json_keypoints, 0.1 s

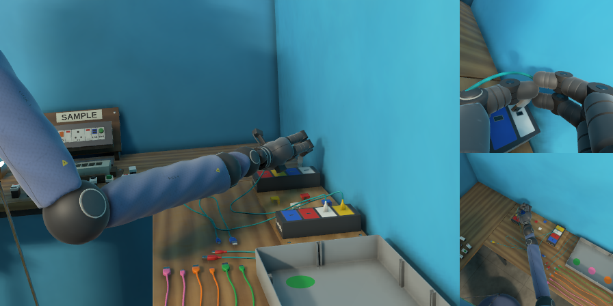R 939 121 111, 79 61 -11, 53 -59 60, 0, tips 0 -8 159, 15 5 161, -15 5 159. Base. Camera 340 -1481 537, 23 94 -24, 97 -25 -6
{"arm": {"points": [844.3, 48.4, 123.9, 933.6, 127.0, 105.2, 944.3, 115.2, 117.3], "thumb": [0.0, -8.3, 159.1], "index": [15.2, 5.1, 160.6], "middle": [-15.2, 4.9, 159.4]}, "base": [0.0, 0.0, 0.000]}

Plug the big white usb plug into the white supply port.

{"arm": {"points": [861.0, 43.6, 121.1, 947.7, 124.9, 101.3, 958.9, 113.3, 113.5], "thumb": [0.0, -1.0, 154.6], "index": [15.2, -1.4, 157.1], "middle": [-15.2, 0.6, 156.9]}, "base": [0.1, 0.0, 0.000]}
